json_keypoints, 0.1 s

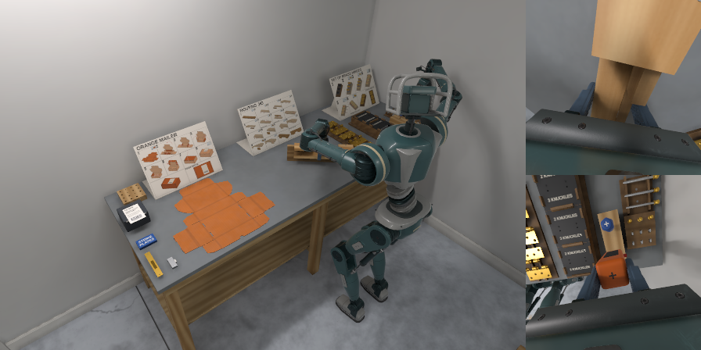R 403 -703 275, 19 0 -98, 7 -100 1, 42. L 518 12 62, 0 -2 -100, 76 -65 1, 58. Base. Camera -639 1243 1278, 63 -45 -64, -59 -81 -2
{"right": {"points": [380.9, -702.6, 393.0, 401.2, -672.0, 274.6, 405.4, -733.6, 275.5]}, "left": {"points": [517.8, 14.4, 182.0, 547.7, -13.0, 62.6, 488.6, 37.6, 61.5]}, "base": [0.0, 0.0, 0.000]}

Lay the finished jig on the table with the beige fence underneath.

{"right": {"points": [383.0, -702.0, 388.0, 403.6, -675.9, 269.8, 407.1, -727.9, 270.4]}, "left": {"points": [517.4, 14.8, 177.9, 531.6, 0.7, 58.1, 502.9, 25.3, 57.8]}}
